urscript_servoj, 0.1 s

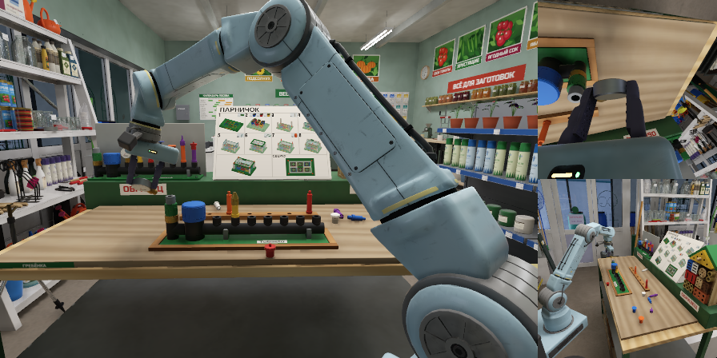R joints 8 36 21 71 -20 76 13, 671 84 176, 14 25 -96, 43 86 28, 38. Torso joints 449. Base. Camera 42 324 288, 67 -72 -18, -73 -69 0
servoj([0.1416, 0.6279, 0.3627, 1.2425, -0.3519, 1.3269, 0.2209])
rq_move(119)
set_torso([0.449])
set_base([0.000, 0.000, 0.0000])

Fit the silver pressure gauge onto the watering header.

servoj([0.2940, 0.6432, 0.4422, 1.1688, -0.2856, 1.5939, -0.0122])
rq_move(154)
set_base([0.000, 0.000, -0.0001])
